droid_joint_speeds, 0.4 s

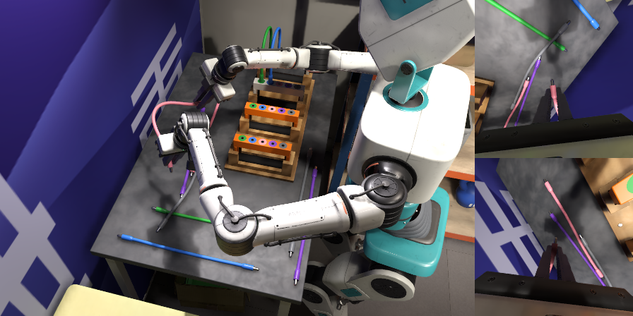R joints 71 12 -59 74 38 -90 -11, 664 -75 137, 51 -2 -86, -74 50 -45, 13. L joints 85 39 -83 89 69 -71 9, 629 178 135, 46 -12 -88, 62 75 22, 13. Torso joints 299. Base. Camera 111 833 1120, 27 -58 -77, -91 -42 0

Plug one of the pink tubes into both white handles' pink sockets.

[0.03, -0.18, 0.01, 0.03, -0.43, -0.01, 0.72, 1.00, -0.01, 0.06, 0.02, 0.01, -0.30, 0.41, 0.34, 1.00, -0.002, 0.000, 0.000, 0.000]
